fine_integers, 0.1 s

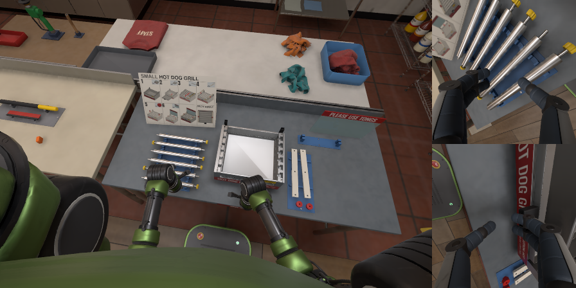R 345 -90 69, 42 0 -91, 91 0 42, 26, tips 0 -23 145, 12 21 146, -12 21 146. L 369 255 111, 53 20 -82, -63 -55 -55, 48, tips 0 33 145, 12 -32 147, -12 -32 147. Base. Camera 94 11 1016, 46 8 -88, 17 -99 0
34486,-9030,6891,19745,19828,4369,2637,0,-2284,14515,1151,2056,14632,-1151,2070,14614,36948,25473,11111,-23685,11698,-5641,4755,0,3278,14538,1151,-3183,14671,-1152,-3190,14662,0,0,0

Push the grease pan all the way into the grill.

34613,-9008,6868,19757,19826,4362,2879,0,-2291,14511,1151,2253,14706,-1152,2296,14673,33909,29363,8885,-21567,16079,-5155,4788,0,3267,14511,1152,-3156,14649,-1152,-3153,14654,-2,-2,1
